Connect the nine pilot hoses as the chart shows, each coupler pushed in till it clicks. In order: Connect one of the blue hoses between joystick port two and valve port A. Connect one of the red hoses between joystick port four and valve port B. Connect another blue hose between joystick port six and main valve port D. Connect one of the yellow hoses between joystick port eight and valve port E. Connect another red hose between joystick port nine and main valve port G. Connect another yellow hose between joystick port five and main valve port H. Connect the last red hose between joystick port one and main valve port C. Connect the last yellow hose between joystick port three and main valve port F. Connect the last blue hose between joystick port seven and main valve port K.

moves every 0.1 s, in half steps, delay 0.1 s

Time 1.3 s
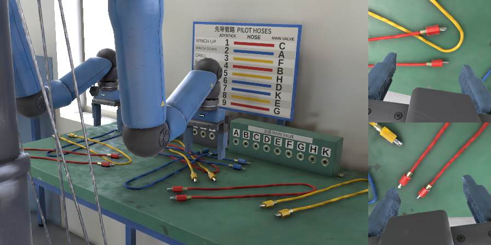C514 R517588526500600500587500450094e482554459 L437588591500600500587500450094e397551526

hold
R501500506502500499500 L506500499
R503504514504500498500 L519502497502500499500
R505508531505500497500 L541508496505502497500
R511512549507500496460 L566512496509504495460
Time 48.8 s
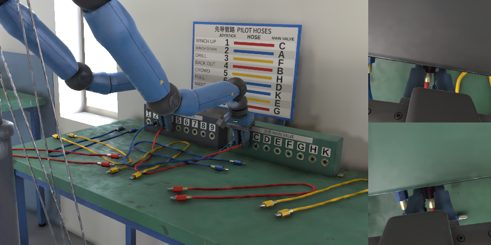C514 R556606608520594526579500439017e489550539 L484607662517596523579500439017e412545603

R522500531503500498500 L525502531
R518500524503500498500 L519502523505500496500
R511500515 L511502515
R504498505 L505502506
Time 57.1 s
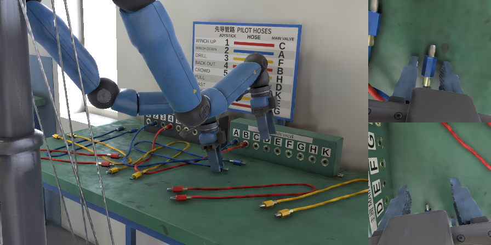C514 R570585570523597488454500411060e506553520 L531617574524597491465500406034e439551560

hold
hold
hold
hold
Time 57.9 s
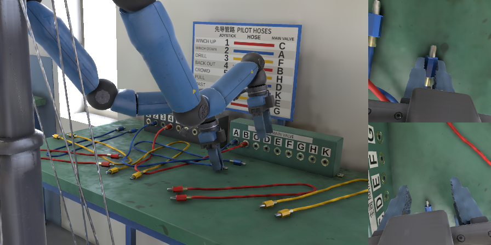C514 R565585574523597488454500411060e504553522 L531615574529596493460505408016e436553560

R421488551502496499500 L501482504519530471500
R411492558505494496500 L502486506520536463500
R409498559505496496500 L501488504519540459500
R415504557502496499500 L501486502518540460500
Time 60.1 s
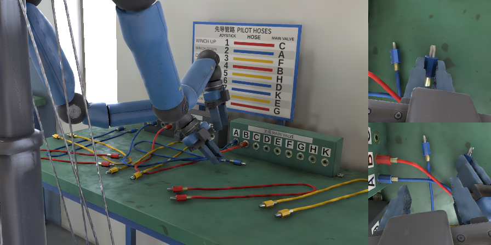C514 R535586594524597491459502409060e492553529 L532610575566574489437548440016e416563557

R539526486504504512500
R544530485505504514500
R542528486505504514500
R530520490504502509500
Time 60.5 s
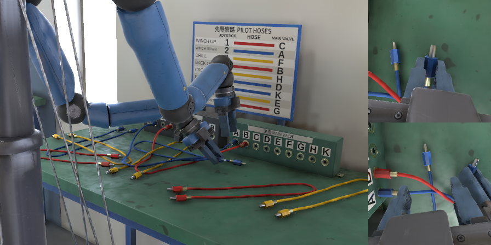C514 R542591592515599493456500410060e497553527 L532610575566574489437548440016e416563557

R518512494504502505500
R508506497
hold
hold
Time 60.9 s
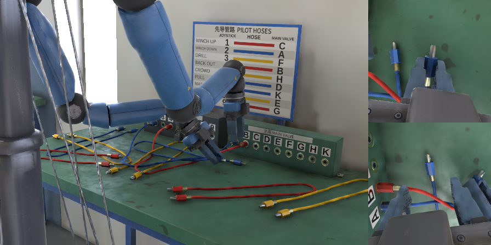C514 R547594590510599495455500411060e500552526 L532610575566574489437548440016e416563557

hold
R500502497499500498469
R499508496496500495500
R498516491496498491500
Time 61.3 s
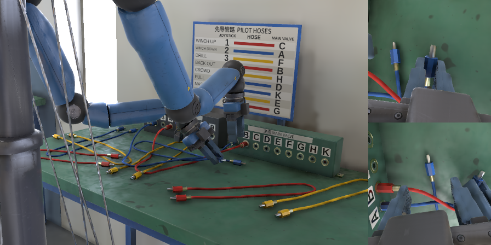C514 R547595590511599494455500411060e499553526 L532610575566574489437548440016e416563557

R498524487493498488500
R496534488492500486500
R497546490493500488500
R501552494497500492500
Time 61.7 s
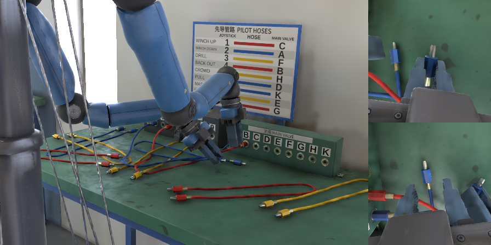C514 R547602587520597489455500411029e496555524 L532610575566574489437548440016e416563557

R500548500
R501534504
R502522506
R503516508
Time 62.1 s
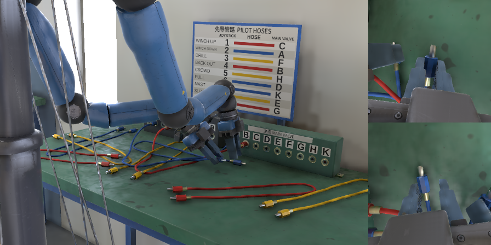C514 R547611587522597488455500411029e496555524 L532610575566574489437548440016e416563557

R503516508
R502518506
R502520503500500500471
R501516502
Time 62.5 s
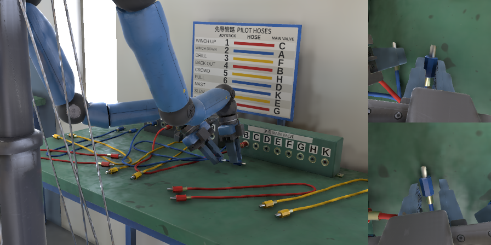C514 R548615589522597489455500411029e496554525 L531610575566574489437548440016e416563557

R500510500
R500506500
hold
hold
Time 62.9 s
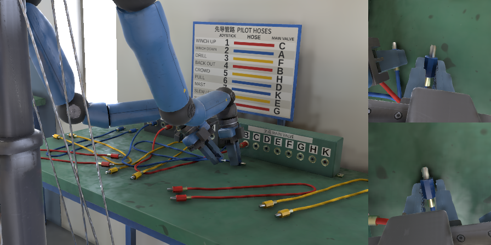C514 R548616589522597489455500411016e496554526 L532610575566574489437548440016e416563557

hold
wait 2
R507500492
R517496485
R532486476500496500500 L502498496
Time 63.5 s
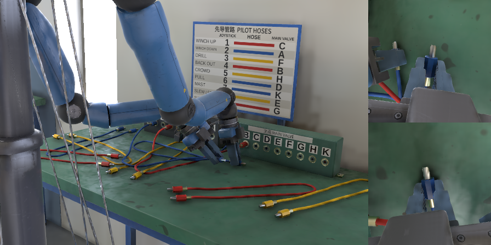C514 R549616588522597489455500411016e497555525 L532610575566574489437548440016e416563557

R548472467500492500500 L507496492
R560454461500486500500 L517486480
R570442456499482498500 L530476466
R570436456499478498500 L543466454
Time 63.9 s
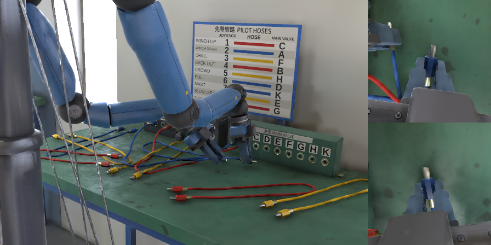C514 R560609581523597491463500407016e501555520 L534608572566574489437548440016e419562557

R566436462500478500500 L549460449501498502500
R554448468500482500500 L535456467500486503500
R538462477500486500500 L512454496498476507500
R520476490499490498500 L482454533494462509500
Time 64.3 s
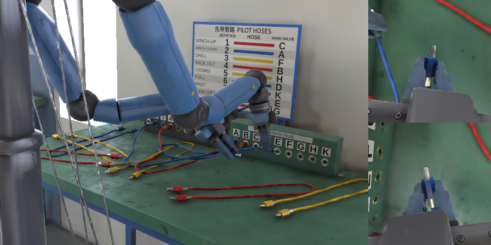C514 R573597572524597494477500403016e506555518 L543599564565575494440547435016e426560554

R506486498499492498500 L457456564492450513500
R497492502500486500500 L440460581491446514500
R489492505500478500500 L435460587489442515500
R484488509500468500500 L435464590488440514500
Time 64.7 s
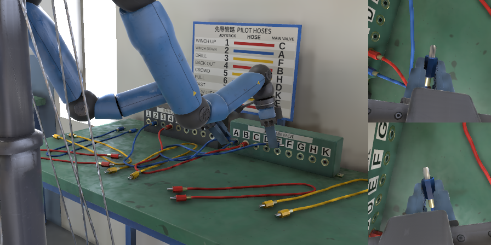C514 R575594572525597497487500401016e506555517 L533589578557581512465537414016e424561556

R481484511500460500500 L433468588488442514500
R478482511501454502500 L431476588485442513500
R477482512501452502500 L430484591483440510500
R478480514500452500500 L430492591482438509500
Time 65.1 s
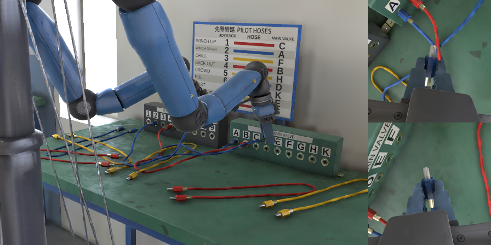C514 R570590574525597505519500402016e503557515 L518583598540588525504525403016e424560561

R478480514500452500500 L429498589480438507500
R477482512498452501500 L429502589481440504500
R477482512498452501500 L432502587481442501500
R478484514500452500500 L435504585481444501500
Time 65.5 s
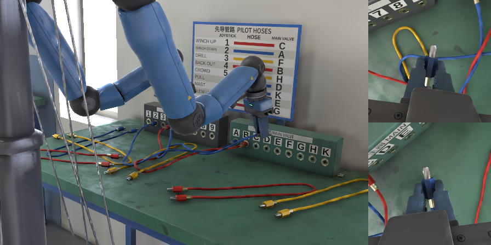C514 R565586578521597513553500415016e502558514 L503583618525593526548511413016e423559569

R479490513500456500500 L443508581483448500500
R489504515500464500500 L460522571486458498500
R498522521501474502500 L481536559490470497500
R509544526501484502500 L500554547496484498500
